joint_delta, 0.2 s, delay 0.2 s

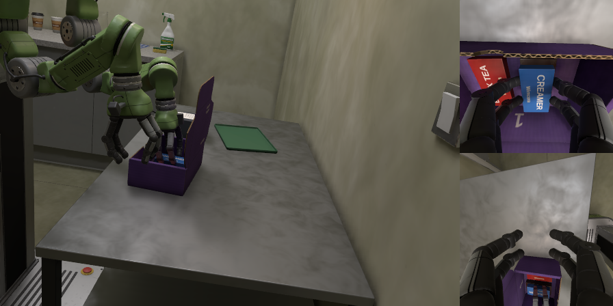R joints 26 -35 75 84 121 151 -83, 405 -344 154, 17 -2 -99, -98 8 -17, 43, tips 19 -29 147, 18 30 146, -18 30 147, -18 -30 147. L joints -36 -8 36 83 129 127 73, 442 -36 42, 19 -2 -98, 10 100 0, 47, tips 18 31 146, 18 -31 146, -18 -31 146, -18 31 146. Torso joints 722. Base. Camera 606 -1194 496, 1 94 -34, 99 4 15

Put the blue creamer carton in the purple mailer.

R500500500500500500500501t500500500i500500500m500500500r500500499 L500498500502500499500499t500501500i500500500m500500500r500500500 B500500500
